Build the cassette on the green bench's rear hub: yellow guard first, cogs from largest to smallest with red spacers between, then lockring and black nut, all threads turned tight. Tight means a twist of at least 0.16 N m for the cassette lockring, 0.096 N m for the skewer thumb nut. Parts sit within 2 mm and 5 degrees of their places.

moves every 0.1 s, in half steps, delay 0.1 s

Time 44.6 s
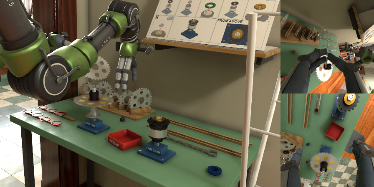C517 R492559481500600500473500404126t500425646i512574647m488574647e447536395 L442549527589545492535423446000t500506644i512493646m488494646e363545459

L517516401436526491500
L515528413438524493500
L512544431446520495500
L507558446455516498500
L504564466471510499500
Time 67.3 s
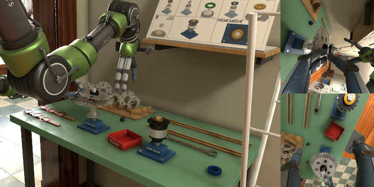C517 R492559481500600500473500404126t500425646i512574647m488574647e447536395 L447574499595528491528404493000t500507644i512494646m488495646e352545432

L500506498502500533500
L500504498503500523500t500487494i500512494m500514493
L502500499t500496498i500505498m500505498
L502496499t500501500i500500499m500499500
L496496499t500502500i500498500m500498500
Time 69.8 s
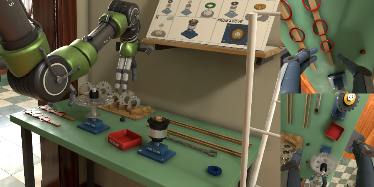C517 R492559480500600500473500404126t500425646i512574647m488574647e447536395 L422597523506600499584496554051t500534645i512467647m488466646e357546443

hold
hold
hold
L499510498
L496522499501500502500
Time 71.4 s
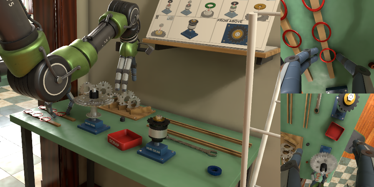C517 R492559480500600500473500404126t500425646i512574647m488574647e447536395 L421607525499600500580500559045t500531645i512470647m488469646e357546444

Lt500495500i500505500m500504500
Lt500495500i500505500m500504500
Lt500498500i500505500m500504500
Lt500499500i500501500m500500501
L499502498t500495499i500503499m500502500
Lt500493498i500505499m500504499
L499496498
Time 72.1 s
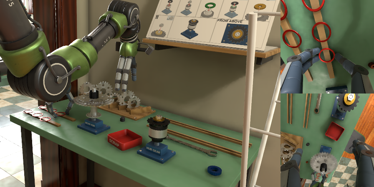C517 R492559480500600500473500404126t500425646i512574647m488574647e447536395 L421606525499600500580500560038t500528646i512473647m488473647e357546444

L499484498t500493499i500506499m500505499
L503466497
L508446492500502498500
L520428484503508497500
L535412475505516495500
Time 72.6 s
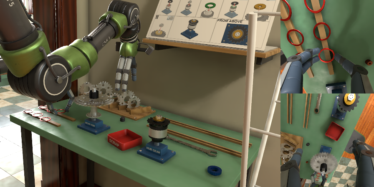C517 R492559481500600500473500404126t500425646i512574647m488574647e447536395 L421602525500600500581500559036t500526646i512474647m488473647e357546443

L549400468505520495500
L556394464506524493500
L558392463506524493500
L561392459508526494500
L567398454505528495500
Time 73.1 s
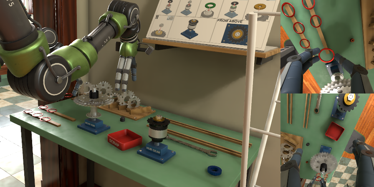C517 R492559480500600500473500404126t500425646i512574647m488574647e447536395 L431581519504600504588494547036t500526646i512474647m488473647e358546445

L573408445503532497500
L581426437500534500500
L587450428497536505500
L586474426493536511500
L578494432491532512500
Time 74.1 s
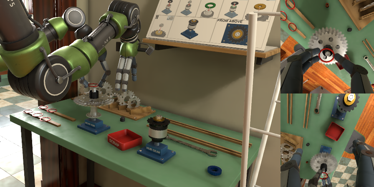C517 R492559480500600500473500404126t500425646i512574647m488574647e447536395 L460567497499600500600501509036t500526646i512474647m488473647e374545455

L499512498
hold
hold
hold
L498500500500502500500
hold
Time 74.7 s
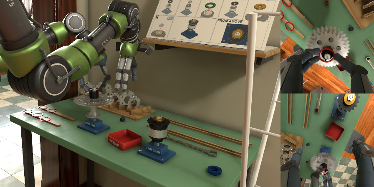C517 R492559480500600500473500404126t500425646i512574647m488574647e447536395 L460570497499600500600501509036t500526646i512474647m488473647e373545455

hold
L500498498
L503500497500500498500
L503502497
L500506498
L500508498
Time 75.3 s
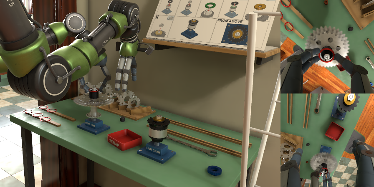C517 R492559480500600500473500404126t500425646i512574647m488574647e447536395 L460570497500600500600500508036t500526646i512474647m488473647e373545455

L499508498
hold
hold
hold
hold
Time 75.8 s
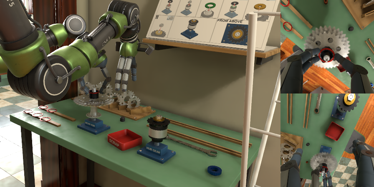C517 R492559480500600500473500404126t500425646i512574647m488574647e447536395 L460572497500600500600500508036t500526646i512474647m488473647e372545454

L499506498
L499512498
L499518498
L499516498t500495499i500504499m500504499
Lt500498500i500502500m500501500
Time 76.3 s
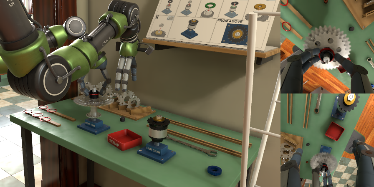C517 R492559480500600500473500404126t500425646i512574647m488574647e447536395 L460574497500600500600500508036t500526646i512474647m488473647e372545454

Lt500501500i500499500m500499500
Lt500502500i500498500m500498500
Lt500503500i500496500m500496500
Lt500504500i500495500m500495500
Lt500504500i500497500m500497500
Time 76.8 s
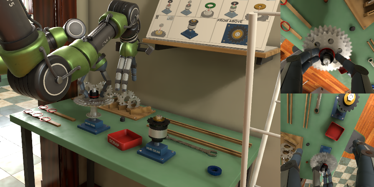C517 R492559480500600500473500404126t500425646i512574647m488574647e447536395 L460575497500600500600500508040t500529646i512471647m488471647e371545454

hold
hold
L500488500
L500472500
L499446504500502500500
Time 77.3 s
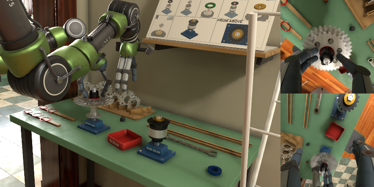C517 R492559480500600500473500404126t500425646i512574647m488574647e447536395 L460574497500600500600500508047t500533646i512469647m488469647e371545454

L496428516504508501500t500495500i500505500m500504500
L493444548512524503500t500487500i500513500m500512500
L486474583519542507500t500487500i500513500m500512500
L483504607523554506500t500494500i500508500m500512500
L482518619524558504500t500495500i500506500m500506500
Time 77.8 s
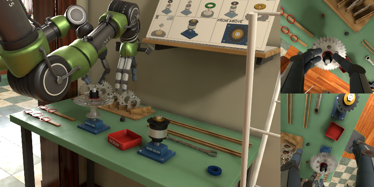C517 R492559480500600500473500404126t500425646i512574647m488574647e447536395 L459565504499600506600501496028t500522646i512478647m488477647e376544458

L481524621523558499500t500497499i500503499m500501499
L481524621521558497500t500493498i500505498m500502499
L480524619522558493500t500498500i500501500m500501500
L480524619521558489500
L479526621520556486500
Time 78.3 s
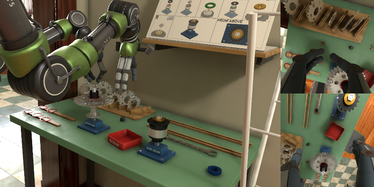C517 R492559480500600500473500404126t500425646i512574647m488574647e447536395 L455570534507597523587506451015t500516645i512484646m488483646e380542468

L479526621516554483500t500501500
L478524616515548479500
L480522608511544478500
L482518592509536480500
L486512575506530483500
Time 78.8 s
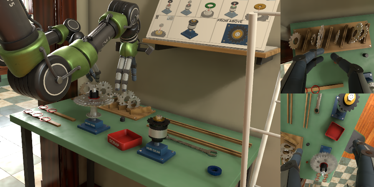C517 R492559481500600500473500404126t500425646i512574647m488574647e447536395 L451576559529592527564502423017t500517646i512484647m488484647e380537482

L492508551505522487500
L494504534504514491500
hold
hold
hold
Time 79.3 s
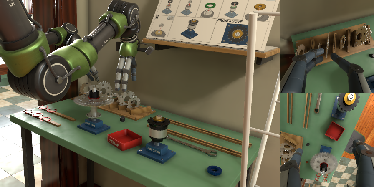C517 R492559481500600500473500404126t500425646i512574647m488574647e447536395 L450578569540588525553500415017t500517645i512484647m488484647e381532492

hold
L504506501
L511516505
L515526506500502500500
L517530506
L515528506
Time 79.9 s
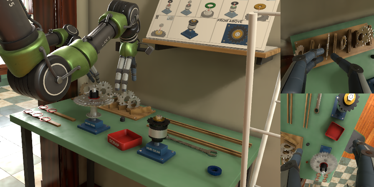C517 R492559481500600500473500404126t500425646i512574647m488574647e447536395 L451580570540588525553500415017t500517646i512484647m488484647e382531493

L511522505502500500500t500496500i500505500m500504500
L506512501t500495500i500506500m500505500
Lt500495500i500506500m500505500
Lt500495500i500506500m500505500
Lt500495500i500506500m500505500
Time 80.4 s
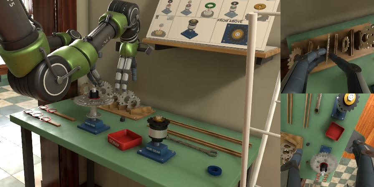C517 R492559481500600500473500404126t500425646i512574647m488574647e447536395 L453585571540588525553500415008t500513646i512489647m488488647e383530495

Lt500495500i500506499m500505500
L500496498t500495500m500505500
L500486498t500496498i500505498m500503499
L499472496t500488493i500511495m500509495
L498452491499498498500t500481488i500517491m500514492
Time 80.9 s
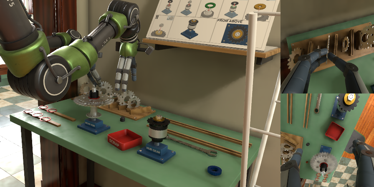C517 R492559481500600500473500404126t500425646i512574647m488574647e447536395 L453585571540588525553500415000t500509646i512493647m488492647e383530495

L497438479498496491500t500480488i500518491m500515492
L495436452497490479500i500518491
L492442422492484463500
L488448396486480454500
L487450384479480450500
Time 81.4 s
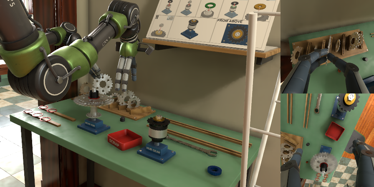C517 R492559481500600500473500404126t500425646i512574647m488574647e447536395 L453574565547584525557493418000t500507644i512494647m488493646e379535487

L488452380473480450500
L490452380467482451500
L489454382460484451500
L489454382455486454500
L489456382451488455500
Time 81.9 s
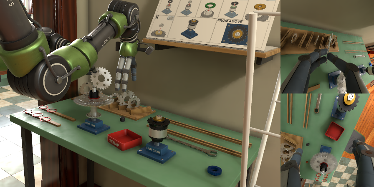C517 R492559480500600500473500404126t500425646i512574647m488574647e447536395 L451563540572567519559456432000t500507644i512494647m488493646e366545463

L489456384448492459500
L490462389445494462500
L491472393444496466500
L491490399441498471500
L491510407440500475500
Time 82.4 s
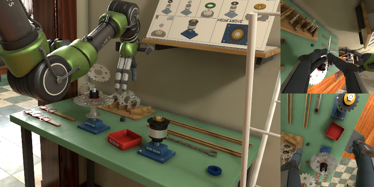C517 R492559480500600500473500404126t500425646i512574647m488574647e447536395 L450554515588547502544419461000t500507644i512494647m488493646e357546442

L492530422447502481500
L494548439456502487500
L497558462471500491500
L498560481484500496500
L498550491
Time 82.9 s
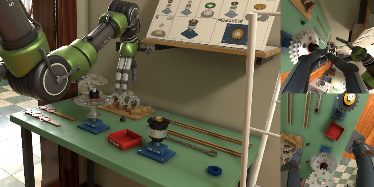C517 R492559480500600500473500404126t500425646i512574647m488574647e447536395 L449559500593534488533406492000t500507644i512494647m488493646e352545432

L499534496
L499518498
hold
hold
hold
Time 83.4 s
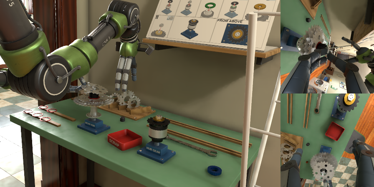C517 R492559481500600500473500404126t500425646i512574647m488574647e447536395 L449568499594532486532405496000t500507644i512494647m488493646e352545433

L499500498500496498500
L499502498499492498500t500482490i500519490
L497506495499490498500
L498508493499490498500
L499508496499492498500
L499508498
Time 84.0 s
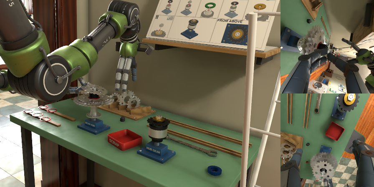C517 R492559480500600500473500404126t500425646i512574647m488574647e447536395 L449569499595531491531405498000t500507644i512494647m488493646e351544431

L498504500500498500500
L496502501
L494500499
L495500497
L497502497501500502500
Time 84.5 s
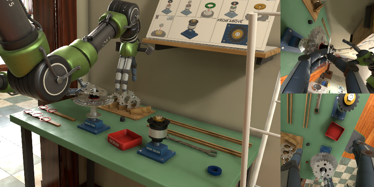C517 R492559480500600500473500404126t500425646i512574647m488574647e447536395 L448570499595531493531405499000t500507644i512494647m488493646e350544430

L499504498501500504500
L499506498501500506500
L499506498501500506500
L499504498
L499502498499500504500
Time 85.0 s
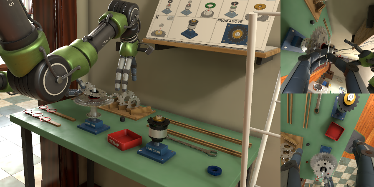C517 R492559480500600500473500404126t500425646i512574647m488574647e447536395 L448572499594534493534406499000t500507644i512494647m488493646e350544430

L499502498
hold
hold
hold
L500498498502500507500
